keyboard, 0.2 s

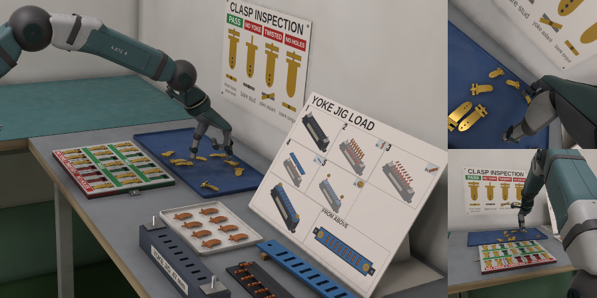R 3 625 1598, -9 99 -6, 93 10 36, 57, tips 15 -2 125, 15 96 125, 6 44 74. Base. Camera 672, 2 35 94, 100 -6 0

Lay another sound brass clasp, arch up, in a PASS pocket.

> d28 f2 w10 e2 j2
